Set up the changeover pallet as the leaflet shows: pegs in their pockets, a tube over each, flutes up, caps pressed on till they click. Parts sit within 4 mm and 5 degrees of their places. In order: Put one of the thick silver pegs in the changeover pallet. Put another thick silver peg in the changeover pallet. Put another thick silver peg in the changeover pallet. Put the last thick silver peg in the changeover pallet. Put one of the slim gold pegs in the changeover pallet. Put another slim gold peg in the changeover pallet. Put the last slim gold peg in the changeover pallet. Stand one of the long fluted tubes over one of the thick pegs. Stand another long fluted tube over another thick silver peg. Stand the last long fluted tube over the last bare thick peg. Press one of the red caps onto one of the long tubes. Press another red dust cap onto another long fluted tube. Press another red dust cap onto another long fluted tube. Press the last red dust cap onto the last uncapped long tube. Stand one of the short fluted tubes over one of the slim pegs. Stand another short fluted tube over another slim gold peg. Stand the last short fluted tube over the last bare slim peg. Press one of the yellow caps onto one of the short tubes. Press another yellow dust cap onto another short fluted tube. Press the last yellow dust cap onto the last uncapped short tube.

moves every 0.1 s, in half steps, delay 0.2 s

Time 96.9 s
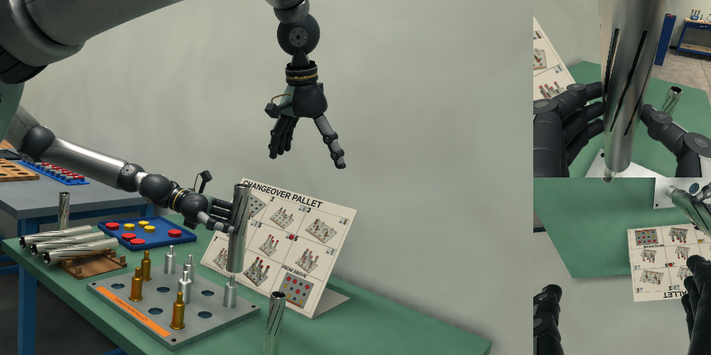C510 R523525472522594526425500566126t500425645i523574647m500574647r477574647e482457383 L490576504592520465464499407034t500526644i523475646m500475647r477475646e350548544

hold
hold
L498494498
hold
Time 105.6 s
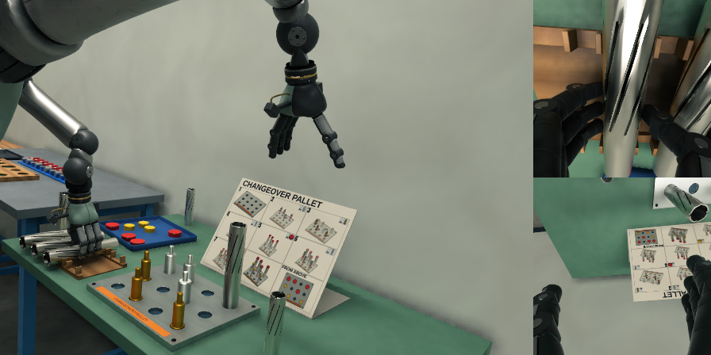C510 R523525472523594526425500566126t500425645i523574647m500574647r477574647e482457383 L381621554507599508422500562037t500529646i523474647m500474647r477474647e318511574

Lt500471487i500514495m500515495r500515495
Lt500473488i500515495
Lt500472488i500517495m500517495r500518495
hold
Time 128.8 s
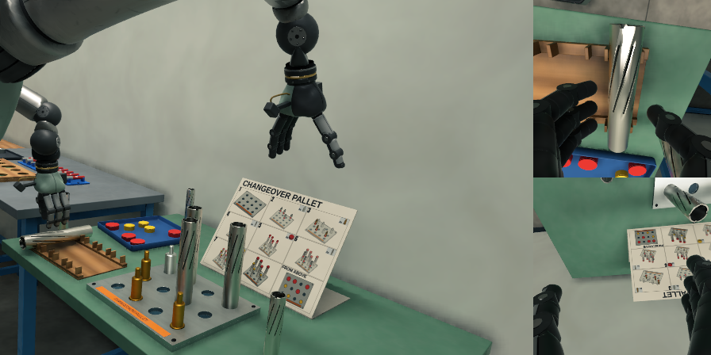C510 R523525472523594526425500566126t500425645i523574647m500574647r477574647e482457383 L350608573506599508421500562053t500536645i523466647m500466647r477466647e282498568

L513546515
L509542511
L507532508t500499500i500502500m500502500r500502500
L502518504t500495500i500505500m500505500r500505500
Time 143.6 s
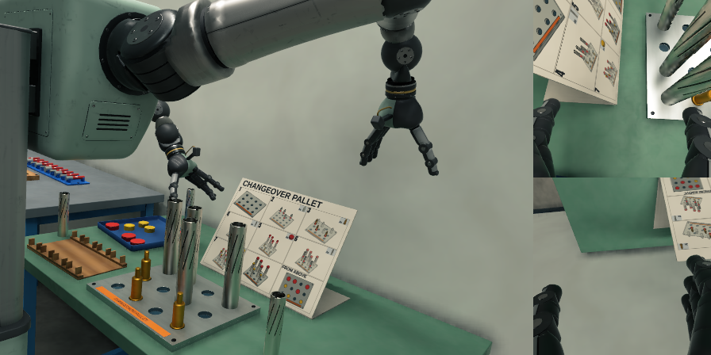C510 R574525488522594526425500566126t500425645i523574647m500574647r477574647e534457399 L453580579551574456434501425126t500575645i523397629m500426647r477398629e348502588

L469516516514512503500t500494502i500501501m500508503r500501501
L448524525524518504500t500498500i500499500m500501500r500500501
L430532531531526508500t500497500m500502500
L420534537535530510500t500495499m500504498
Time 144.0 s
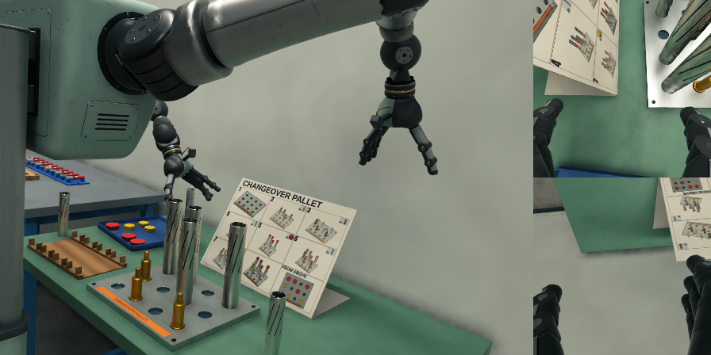C510 R575525488522594526425500566126t500425645i523574647m500574647r477574647e534457399 L447583582546580460428507431123t500572646i523397629m500431648r477398629e346501587

L418536537535532512500t500491499m500508499
L418538537533532514500t500490499m500510499
L418538539533534516500t500491500m500510500e492488499
L420538537529536518500t500493500m500511500e496488498
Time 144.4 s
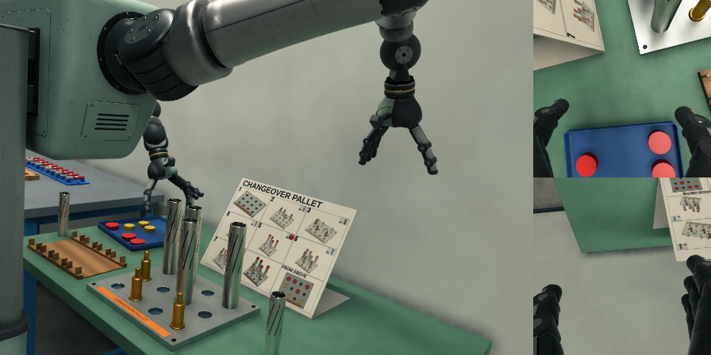C510 R574525488523594526425500566126t500425645i523574647m500574647r477574647e534457399 L429592591531591473413516453108t500564645i523398630m500439647r477398629e342498586

L420538539529536518500t500494500m500511500e498494500
L418538537527536520500t500494500m500511500
L420538537525536520500t500493500m500511500
L428544533521534519500t500492500m500511500
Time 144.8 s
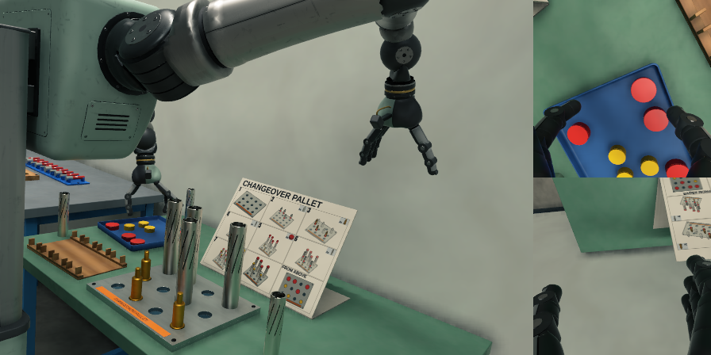C510 R574525488522594526425500566126t500425645i523574647m500574647r477574647e534458399 L411601600513598488402511481087t500556645i523398630m500452647r477398629e340497586

L442548526517528517500t500491500m500511500
L467544514511516511500t500491500m500505500
L486534505t500491500m500505500
L496518500t500491500
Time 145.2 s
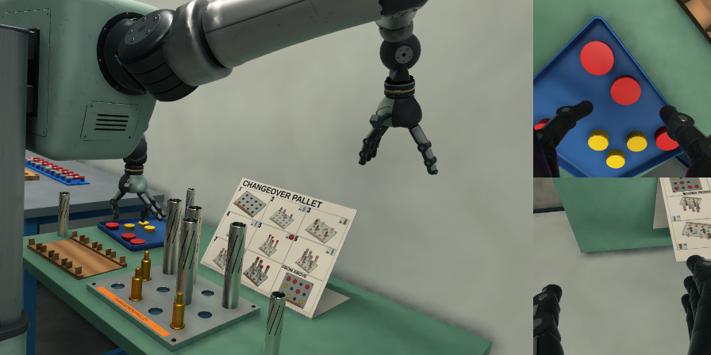C510 R574525488523594526425500566126t500425645i523574647m500574647r477574647e534457399 L398611606500600499400500502067t500548645i523398630m500463647r477398629e341499586

Lt500491500
Lt500496500
Lt500495500
L500500498t500496499i500501500m500508499r500501501
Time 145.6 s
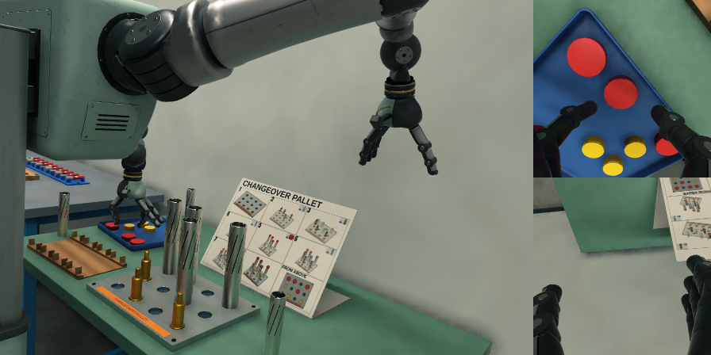C510 R574525488522594526425500566126t500425645i523574647m500574647r477574647e534457399 L398614607500600500400500502055t500539645i523398630m500466647r477398629e341500586

L500516498t500497500i500499499m500501500r500500499
L500530500i500498498m500499500
L502534500r500499499
L500530498
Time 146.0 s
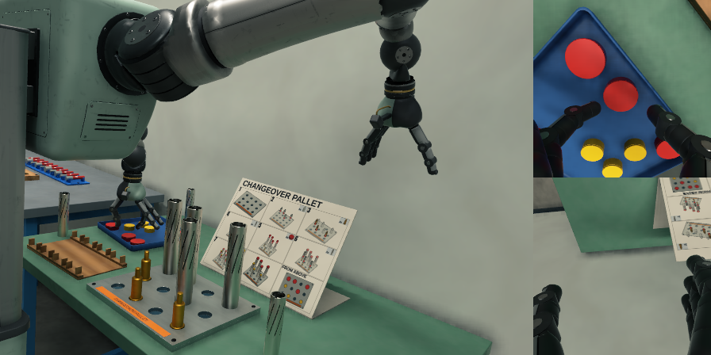C510 R574525488522594526425500566126t500425645i523574647m500574647r477574647e534457399 L398617607500600500400500502050t500536645i523400631m500468646r477399630e343502586

L498526498e516508503
L498524498t500498500i500498498m500502500
L500514498t500495500m500505500
L498506498t500495500
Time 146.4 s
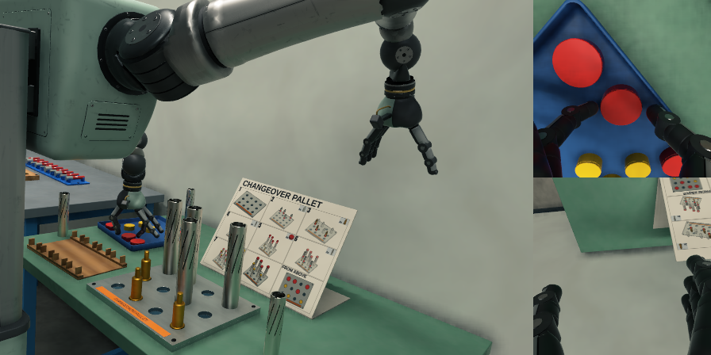C510 R574525488522594526425500566126t500425645i523574647m500574647r477574647e534457399 L399624607500600500400500502051t500535645i523399631m500467646r477397629e346504587

Lt500494500m500505500
Lt500499500m500501500
Lt500488497i500499499m500518495r500503503
Lt500477492i500502502m500534486r500506505
Lt500469487i500505504m500544478r500506505
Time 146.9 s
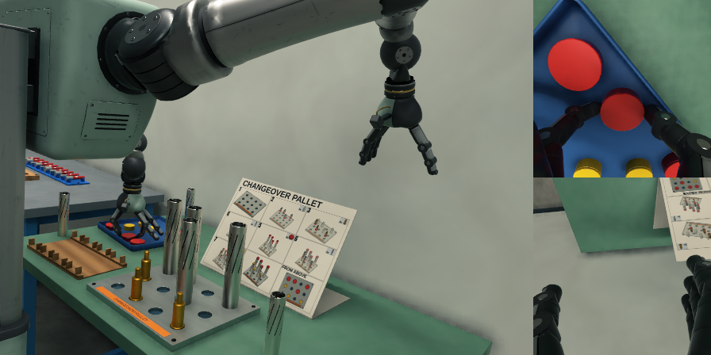C510 R574525488522594526425500566126t500425645i523574647m500574647r477574647e534457399 L398625607500600500400500502043t500531645i523400632m500471646r477398629e346505587

Lt500470488i500507505r500506505
L500494498t500470488i500507505m500544479r500506505
L500478496i500507505r500506505
L503458492i500507504m500544478r500507505
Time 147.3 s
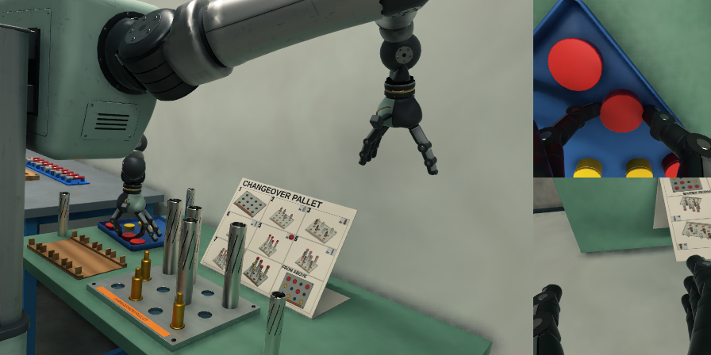C510 R574525488522594526425500566126t500425645i523574647m500574647r477574647e534457399 L399625607500600500400500502039t500529644i523407637m500472646r477405635e346505587

L515440481
L528430468i500504502
L539426455i500505503r500502501
L549426447i500506503
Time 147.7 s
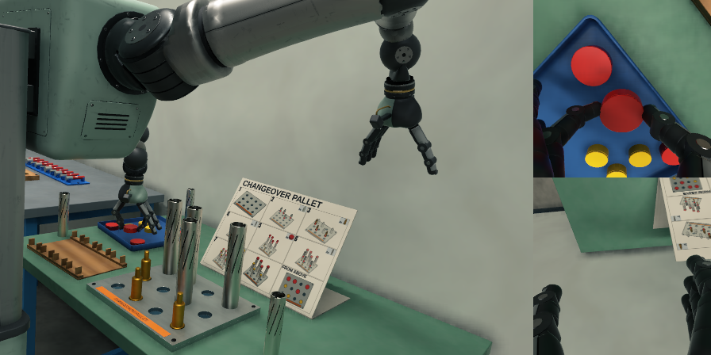C510 R574525488523594526425500566126t500425645i523574647m500574647r477574647e534457399 L402613603500600500400500502039t500529644i523415641m500472646r477411640e343500586

L552426442500500500500r500502501e525472510
L550426443r500503502
L550426443i500503501r500504502
L550426443e547464513
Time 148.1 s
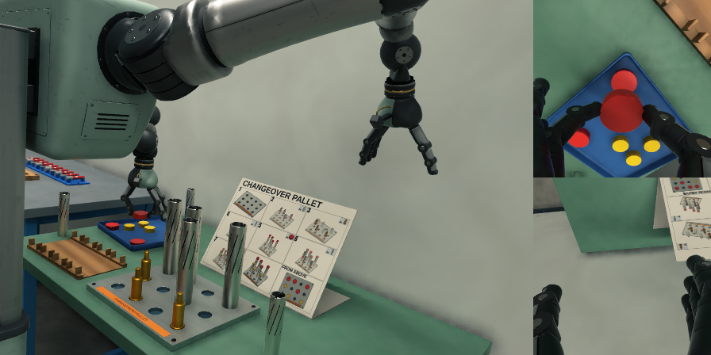C510 R574525488522594526425500566126t500425645i523574647m500574647r477574647e534457399 L413597591500600500400500502039t500529644i523420644m500472646r477413641e347495588

Re500498504 L548428443e555444512
L550424443r500502501e565424508
L550426445e564422504
L550426443r500503501e564424498
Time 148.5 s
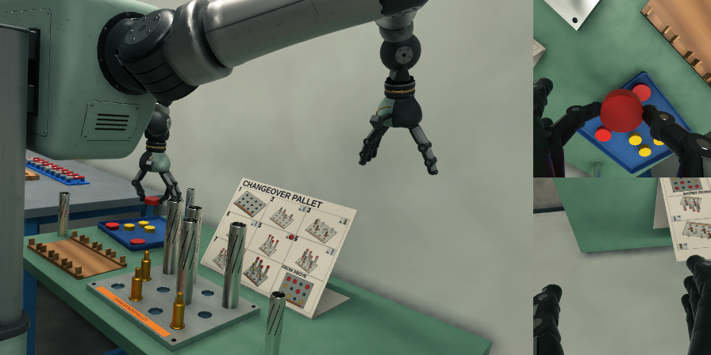C510 R574525488523594526425500566126t500425645i523574647m500574647r477574647e534457399 L424581578500600500400500502039t500529644i523423645m500472646r477417643e358483590

L552430438e573422489
L554438438500500500500e573432485
L560444434r500503501e577448483
L563454428e581466483
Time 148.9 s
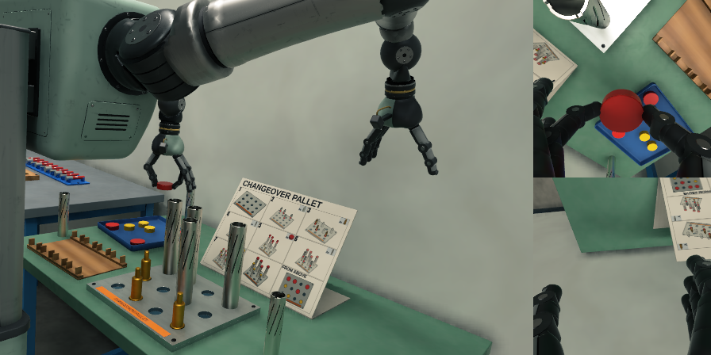C510 R574525488522594526425500566126t500425645i523574647m500574647r477574647e534457399 L436566565500600501400500502039t500529644i523423645m500472646r477420644e373467588

L565466424e588462474
L565478424e594458464
L567486421e596474462
L569494421e592492462
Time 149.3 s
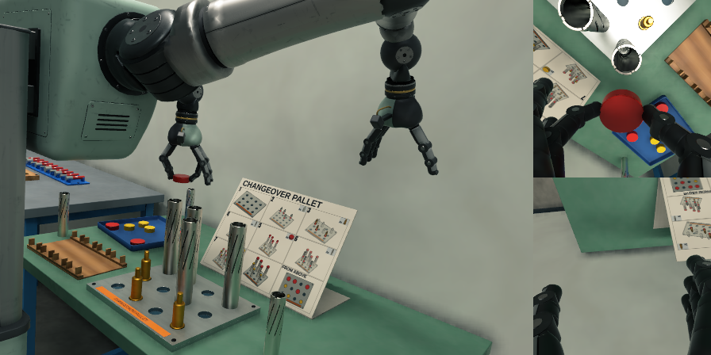C510 R575525488522594526425500566126t500425645i523574647m500574647r477574647e534457399 L450558549499600501400499502039t500529644i523423645m500472646r477423645e392457582

L567498421498500498500e588502460
L567498423e585504456
L567498421e583506450
L565500422e580508443
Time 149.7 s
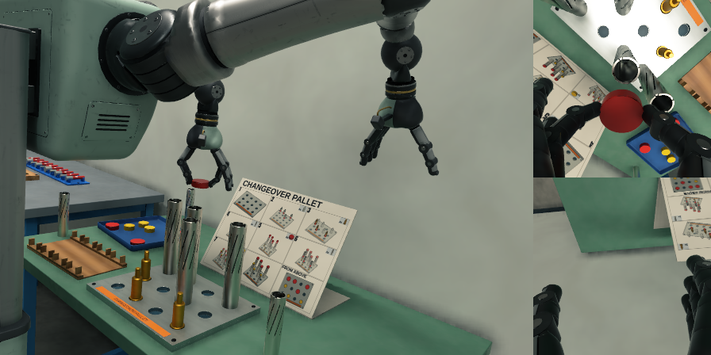C510 R575525488522594526425500566126t500425645i523574647m500574647r477574647e534457399 L466557532499600500400499502039t500529644i523423645m500472646r477423645e412456572

L565500422500500498500e576508439
L567498421e572508435
L561498428e564510436
L554498436e554510438
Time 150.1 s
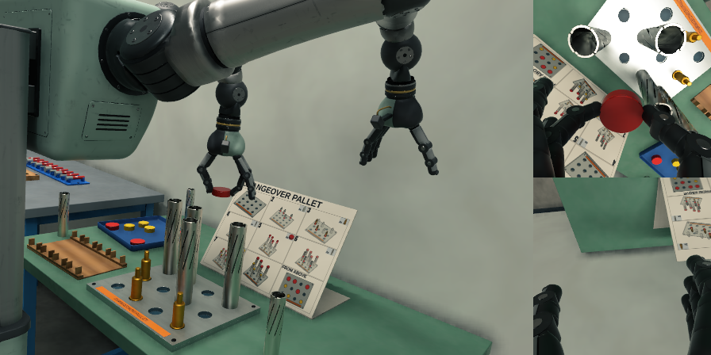C510 R575525488522594526425500566126t500425645i523574647m500574647r477574647e534457399 L481557515499600500400499502039t500529644i523423645m500472646r477423645e429458558

L539498453
L520498473
L507498488
hold
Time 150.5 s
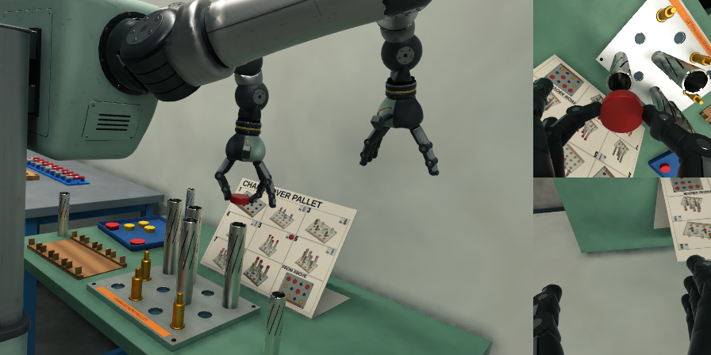C510 R575525488522594526425500566126t500425645i523574647m500574647r477574647e534457399 L491557504499600500400499502039t500529644i523423645m500472646r477423645e438459548

hold
hold
hold
hold
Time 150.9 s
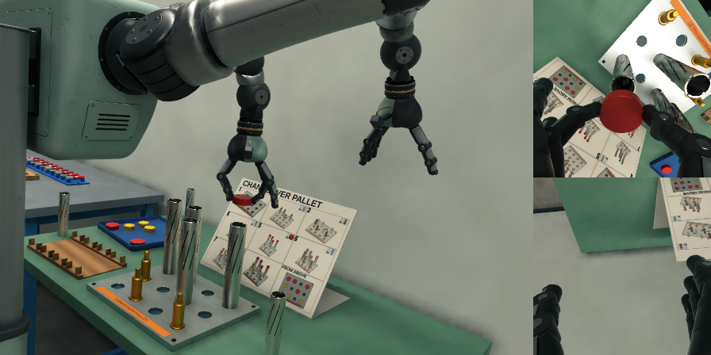C510 R574525488522594526425500566126t500425645i523574647m500574647r477574647e534457399 L491557504500600500400500502039t500529644i523423645m500472646r477423645e438459548

L496500500
L494500502
hold
hold
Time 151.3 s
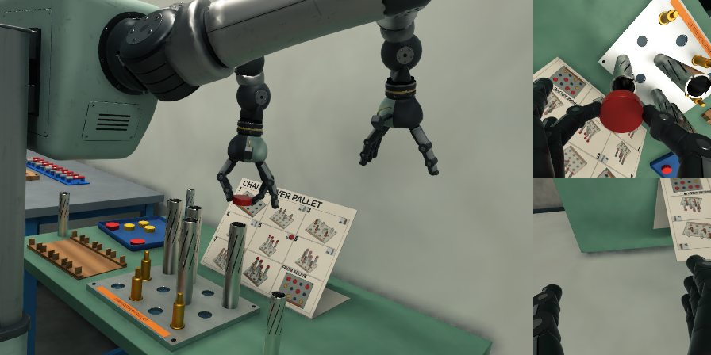C510 R575525488522594526425500566126t500425645i523574647m500574647r477574647e534457399 L491558504500600500400500502039t500529644i523423645m500472646r477423645e438459548

hold
hold
L496514496
L495532492498500498500
L495542492
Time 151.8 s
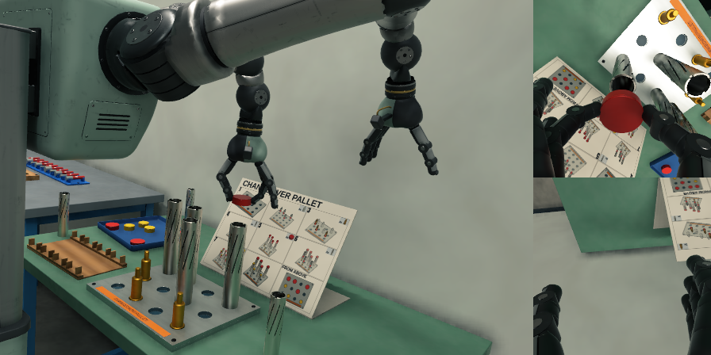C510 R575525488522594526425500566126t500425645i523574647m500574647r477574647e534457399 L491558504500600500400500502039t500529644i523423645m500472646r477423645e438460548

L496542496
L496534498
L496524498
L496516500
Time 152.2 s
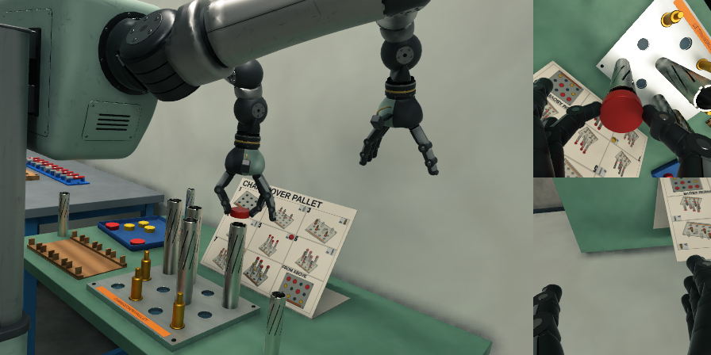C510 R575525488522594526425500566126t500425645i523574647m500574647r477574647e534457399 L491567503500600499400500502039t500529644i523423645m500472646r477423645e440466548

L496512500
L496512500
L498512500e504504496
L498512498
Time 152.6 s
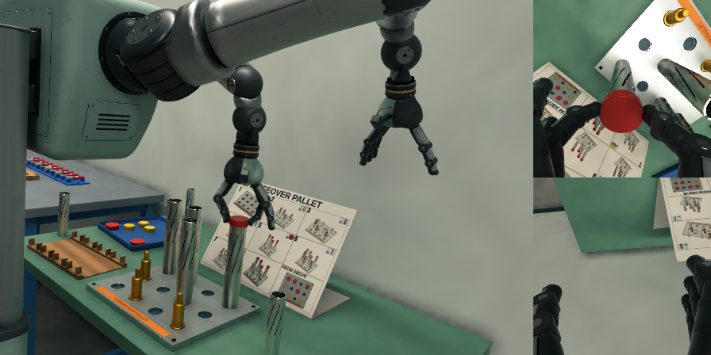C510 R575525488522594526425500566126t500425645i523574647m500574647r477574647e534457399 L491571503500600499400500502039t500529644i523423645m500472646r477423645e441469548

L496510498
L496506498
hold
L496500500
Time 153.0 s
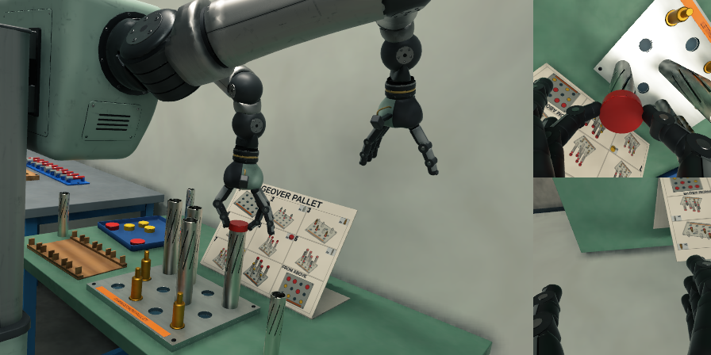C510 R575525488522594526425500566126t500425645i523574647m500574647r477574647e534457399 L491574503500600499400501502039t500529644i523423645m500472646r477423645e441469548

L496498500
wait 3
L498496498t500485496m500525492
Lt500500499m500501500
L496496500t500501500m500499500
L496496500
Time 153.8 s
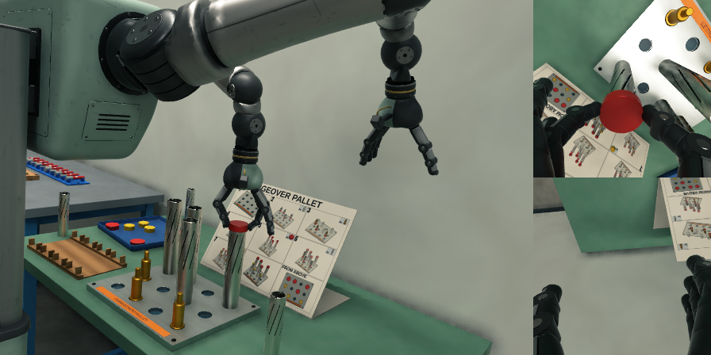C510 R575525488522594526425500566126t500425645i523574647m500574647r477574647e534457399 L491573502501600499400501502040t500529644i523423645m500472646r477423645e441469548

Lt500500499
L496494500t500501500m500500499
L494476502t500504500i500498499m500496500r500498499
L491460513500498500500t500509501i500488494m500492500r500488494
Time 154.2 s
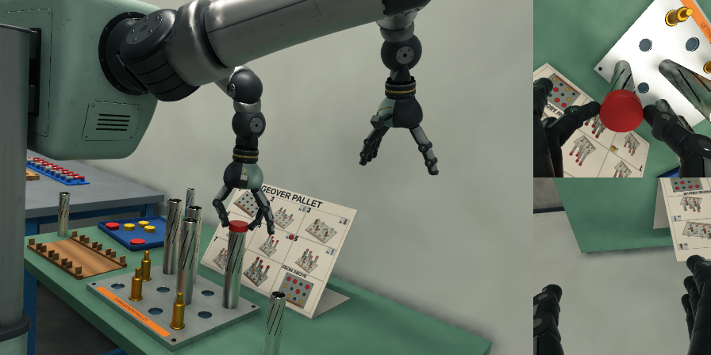C510 R575525488522594526425500566126t500425645i523574647m500574647r477574647e534457399 L491573503501600499400501502044t500531644i523423645m500470646r477423645e441469548

L481460539500486500500t500508501i500486492r500483491
L466470566500474500500t500502501i500486492m500499501r500484490e457482551
L458484587500468500500t500502500i500487491m500499500r500487491e446488562
L452494597500466500500i500490492r500491493e438498568
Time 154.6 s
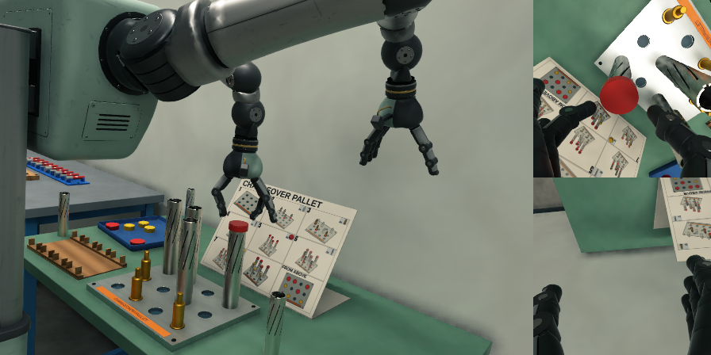C510 R575525488522594526425499566126t500425645i523574647m500574647r477574647e534457399 L488566508501600499400501495057t500538645i523412639m500463646r477410639e435464555

L450498599500466500500t500501500i500492494m500499500r500494495e436504564
L452498597500464502500i500495496e436500556
L452498597500464502500r500499499
L452498597500464500500r500498498
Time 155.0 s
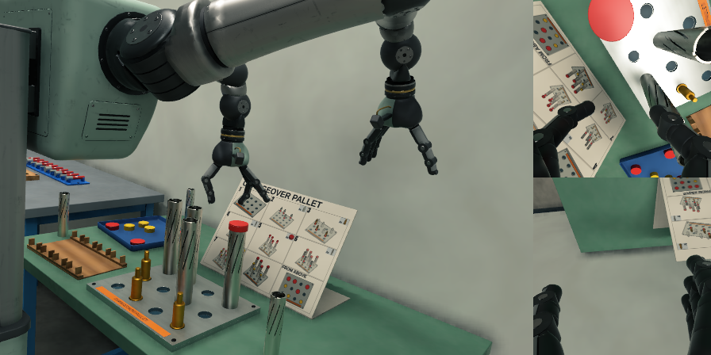C510 R574525488522594526425500566126t500425645i523574647m500574647r477574647e534457399 L478565530501600499405501470058t500539645i523399630m500463646r477399631e420464570

L452500597500464500500t500499500i500499499m500501500r500496497
L450500599500464500500r500497497e432504537
L450500599500464500500t500496500i500499499m500505500r500498498e434502530
L452500597502466500500t500499500i500498498m500501500e438506526
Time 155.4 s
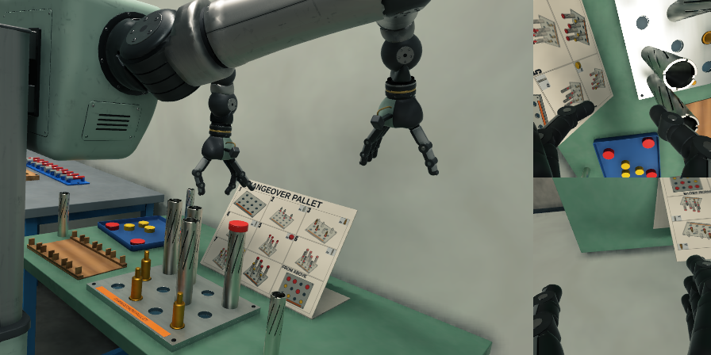C510 R575525488522594526425500566126t500425645i523574647m500574647r477574647e534457399 L469565551501600499417500444058t500539645i523399631m500463646r477399630e404465580

L450512597502464502500i500497497e443514524
L454524591500464500500e453522519
L458540589500464500500e459532519
L457552585502466500500t500499500m500501500e469538516
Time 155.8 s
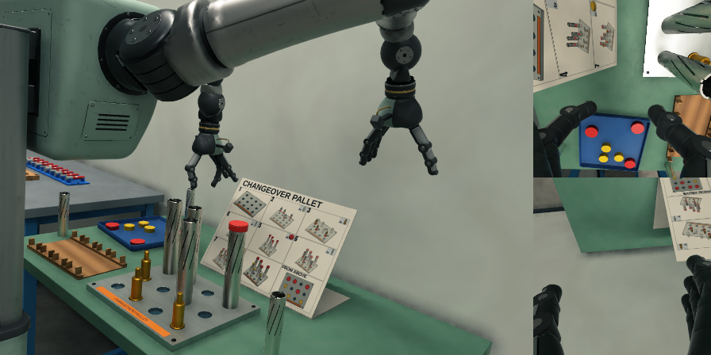C510 R574525488522594526425500566126t500425645i523574647m500574647r477574647e534457399 L459567573501600499435500424055t500537645i523400631m500465647r477398629e390468586

L459558581502466500500e473540514
L459560581502464500500e477542512
L459560579502464500500e483548509
L459560581502464500500i500498498m500501500e481556509
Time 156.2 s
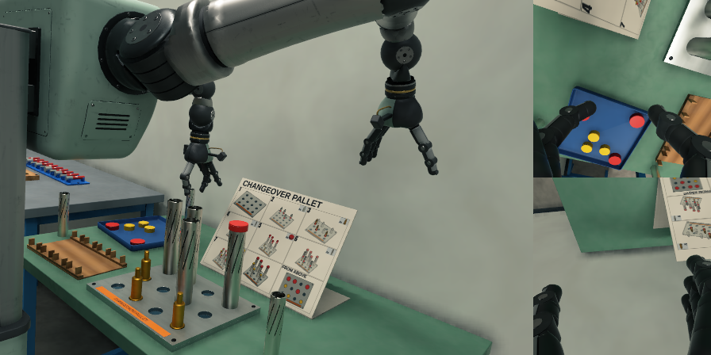C510 R575525488522594526425500566126t500425645i523574647m500574647r477574647e534457399 L450579592500600499458499409054t500537645i523400631m500465647r477398629e383476589

L459560581502464500500i500497497
Re500496506 L459558581502464498500e492554503
L461558579502466498500e496558502
L459560579502466500500i500497498
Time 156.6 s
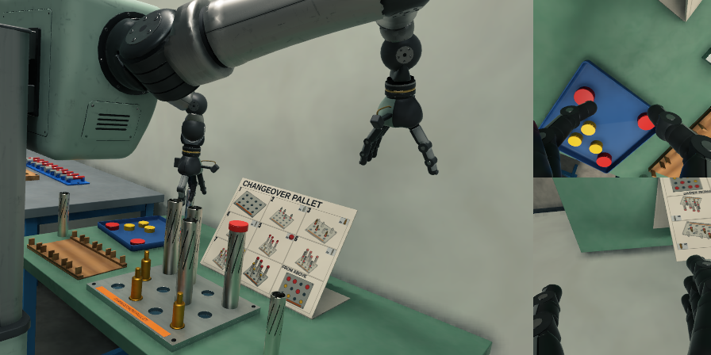C510 R574525488522594526425500566126t500425645i523574647m500574647r477574647e534457399 L442592610500600500485500401053t500537645i523400632m500466647r477398629e379487590

L465560570502468500500t500499500i500496496
L472562560502472500500i500498498e523560488
L482554535502482500500
L491540513
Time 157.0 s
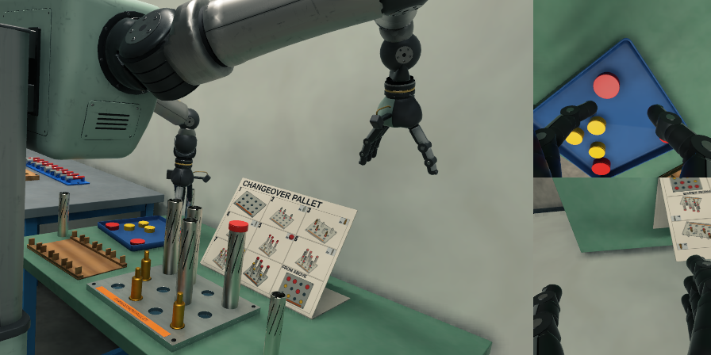C510 R574525488523594526425500566126t500425645i523574647m500574647r477574647e534457399 L434606627500600500510500401053t500536645i523398629m500466647r477398629e382500589

L498518502
L498504496
hold
hold
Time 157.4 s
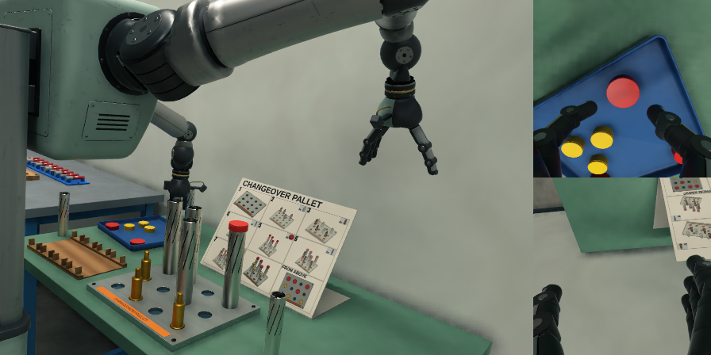C510 R574525488522594526425500566126t500425645i523574647m500574647r477574647e534457399 L433614630500600500515500401053t500536645i523397629m500466647r477398629e384504588

hold
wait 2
L500498498
hold
hold
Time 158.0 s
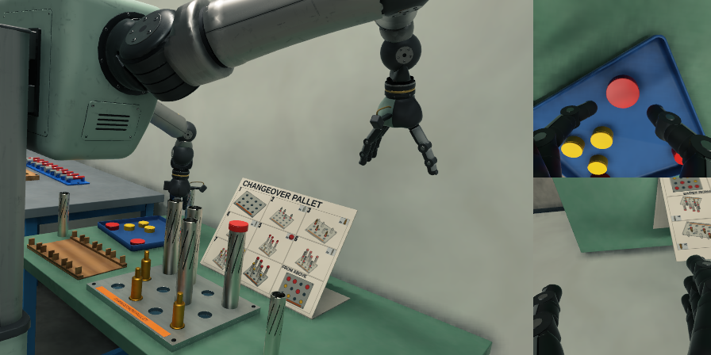C510 R574525488522594526425500566126t500425645i523574647m500574647r477574647e534457399 L433613630500600501515501401053t500536645i523397629m500466647r477398629e384504588

hold
L496518498
L494536496498500498500
L496538494
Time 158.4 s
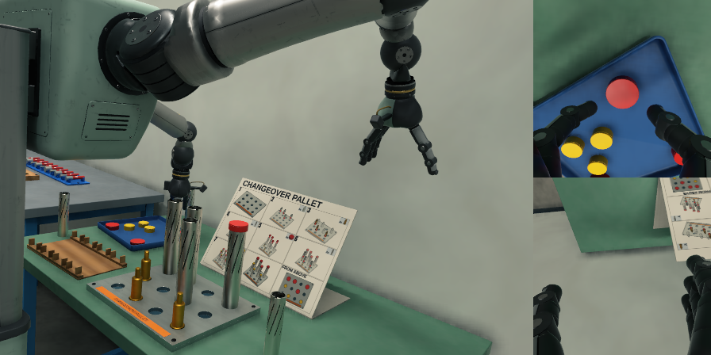C510 R574525488522594526425500566126t500425645i523574647m500574647r477574647e534457399 L433615630500600501515501401053t500536645i523397629m500466647r477398629e384505588

L498532496
L498528498
L498524498t500498500m500502500
L498514496t500495500m500505500
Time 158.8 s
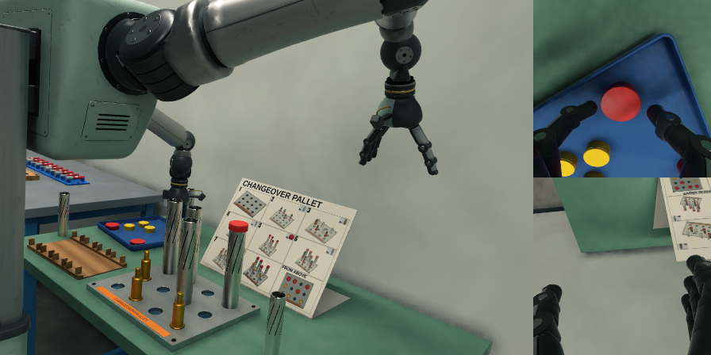C510 R574525488522594526425500566126t500425645i523574647m500574647r477574647e534457399 L433623630501600499515499401053t500536645i523397629m500466647r477398629e387511586

L496506498t500492500m500508500
Lt500495500m500505500
Lt500495500m500505500
Lt500490497i500502502m500517495r500502502
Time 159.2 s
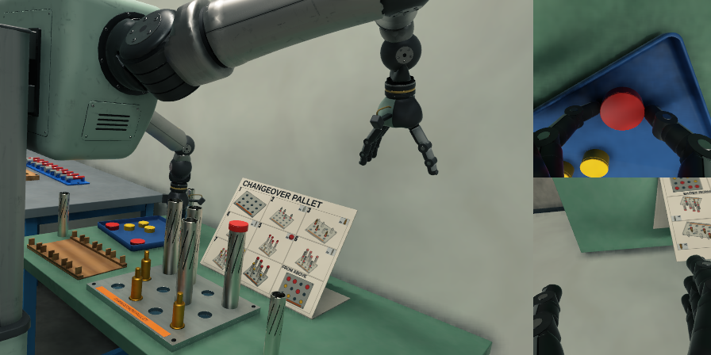C510 R574525488522594526425500566126t500425645i523574647m500574647r477574647e534457399 L432625630501600500515500401043t500531645i523397629m500470647r477398629e388512586

Lt500478493i500506505m500533487r500506505
Lt500469487m500544477
Lt500470488i500506505m500543478r500506505
L498494498t500469488i500506505m500544478r500506505
L498476496t500470488i500507505r500507505
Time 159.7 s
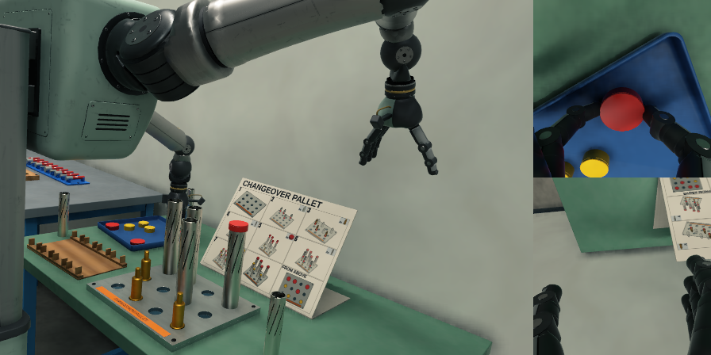C510 R574525488522594526425500566126t500425645i523574647m500574647r477574647e534457399 L432625630501600500515500401039t500529644i523403634m500472646r477403634e388512586

L499454490500502500500i500507505r500507505
L504436474500516500500
L507428455500530500500i500505503r500505503
L512422439500542500500
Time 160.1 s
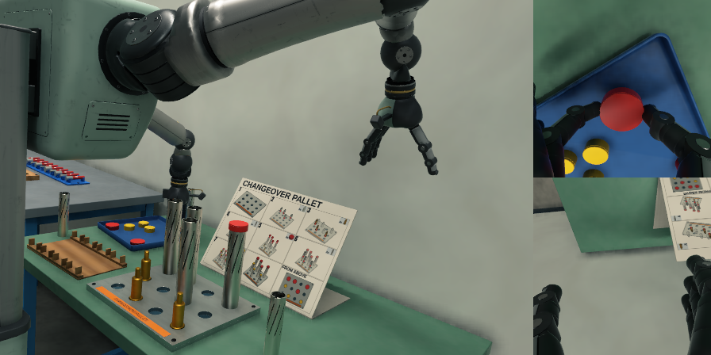C510 R574525488522594526425500566126t500425645i523574647m500574647r477574647e534457399 L433617627501600500510500401039t500529644i523410639m500472646r477411640e382506588

L513422429498546502500
L515422425498548502500i500504502r500503501e486450507
L517422425498550502500e490450503
L517424427498548502500i500504502r500503502e498454504
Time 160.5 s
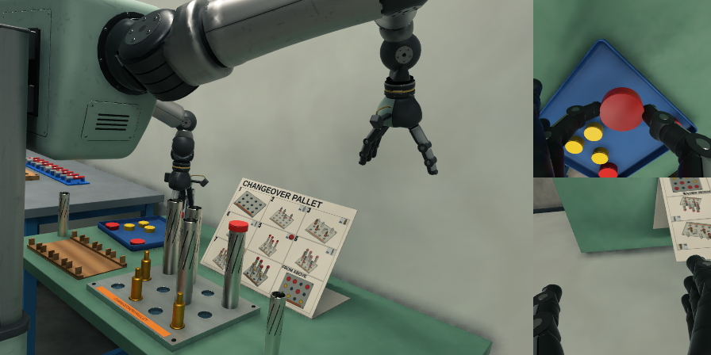C510 R574525488522594526425500566126t500425645i523574647m500574647r477574647e534457399 L436600613500600500476500403039t500529644i523415642m500472646r477415642e374495591

L515422425498548500500i500503502r500505502e500458498
L515420425498548500500e506446498
L517420425498548500500i500502501r500502501e516436495
L517424425498548502500i500500499r500502501e525430490
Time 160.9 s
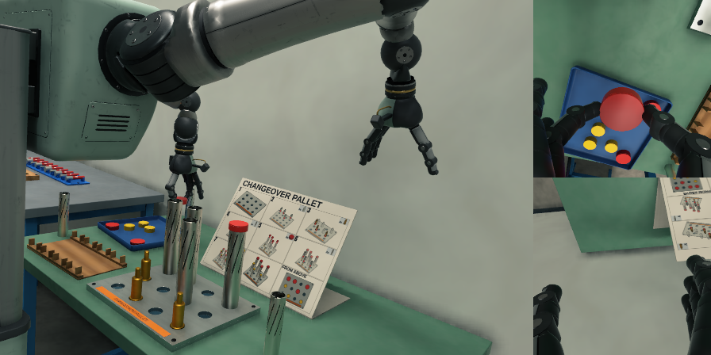C510 R575525488523594526425500566126t500425645i523574647m500574647r477574647e534457399 L440583596501600500443501418039t500529644i523418644m500472646r477421645e372484591

L519422423500550502500e527428488
L517432419500550502500i500501500e531434484
L518440413498550502500i500503501e539432479
L520452408498550500500
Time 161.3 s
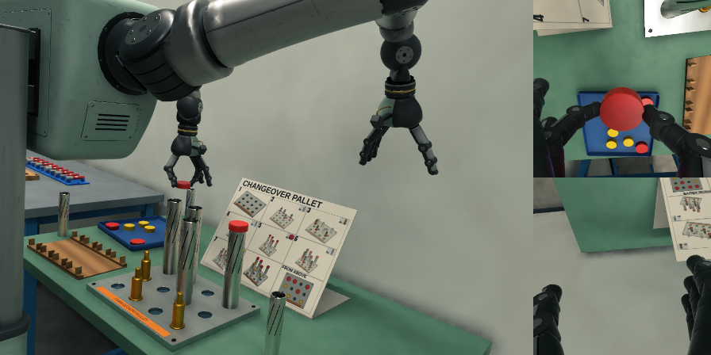C510 R575525488522594526425500566126t500425645i523574647m500574647r477574647e534457399 L444566579500600501416501446039t500529644i523419644m500472646r477422645e377468588

L524460400498552500500
L523474396498552502500
L523486396498550502500e565480478
L523494394498548500500e568482473
